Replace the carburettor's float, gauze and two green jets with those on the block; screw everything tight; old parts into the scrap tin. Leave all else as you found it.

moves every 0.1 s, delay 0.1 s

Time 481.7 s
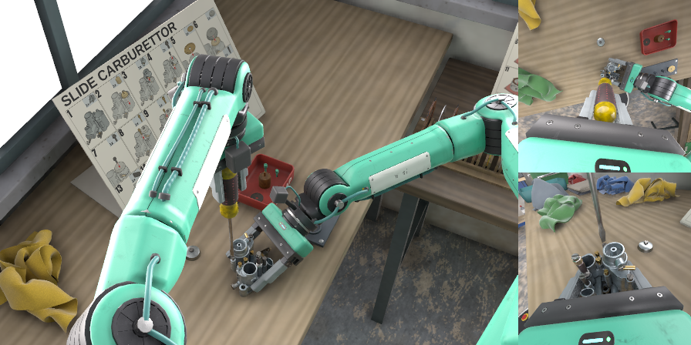C550 R492760409427547450444501583075e619724470 L490700410504600496569500572031e469648320

L500499499500473500500
hold
L500499498500499500500
L501499498
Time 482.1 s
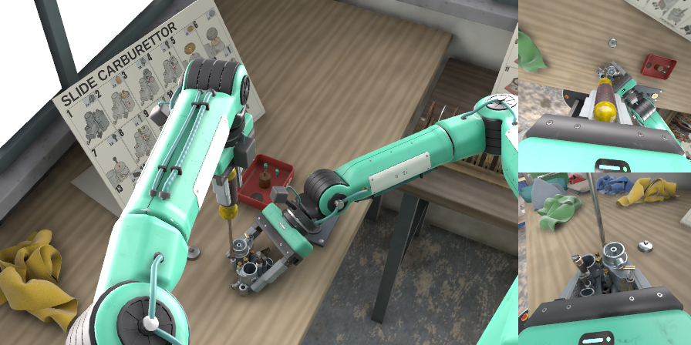C550 R492760409427547450444501583075e619724470 L490700410505600497542500591031e470647320

hold
hold
L500500499501500500500
L500501499
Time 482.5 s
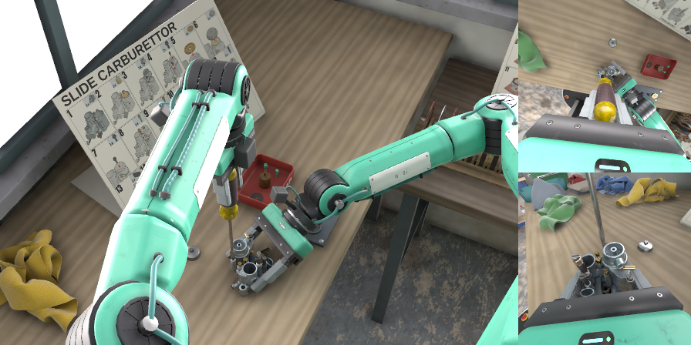C550 R492760409427547451444501583075e619724470 L490700410505600498542500591031e470647320

hold
L501500497
L501499496
L500499496
